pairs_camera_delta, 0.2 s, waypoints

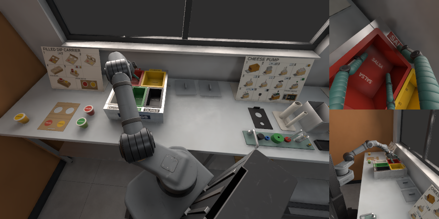R -238 -251 1025, 5 4 100, 7 -100 3, 102. Base. Head -42 52. Camera 741, 0 -62 -79

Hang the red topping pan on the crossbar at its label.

position x=+0 y=-7 z=-18 rotation rx=-0.4 ry=+0.0 rz=+0.0 grip=-1 | base forward=+0 left=+0 turn_left=+0.0 | head pan=-0.1 tilt=+0.0
